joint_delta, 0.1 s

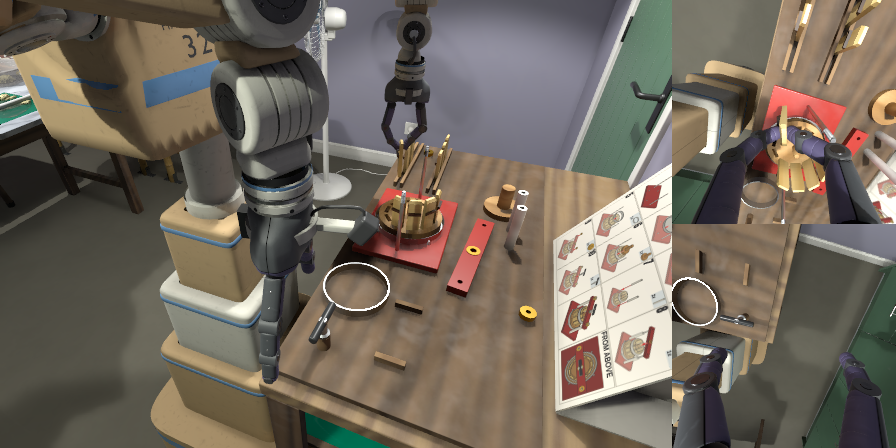R joints 115 47 -120 111 -73 11 -129, 365 -334 1051, 0 1 -100, 18 -98 -1, 126, tips 0 -75 146, 0 74 147. L joints 101 30 -115 111 -69 2 6, 356 230 992, 0 0 -100, 95 31 0, 2, tips 0 9 146, 0 -10 147. Torso joints 618. Base. Camera 516 -590 1394, -29 74 -61, 93 36 0

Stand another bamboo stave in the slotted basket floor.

R500501500501500500500500t500500500 L473397535439488512619498t500481490i500528483 B500500500
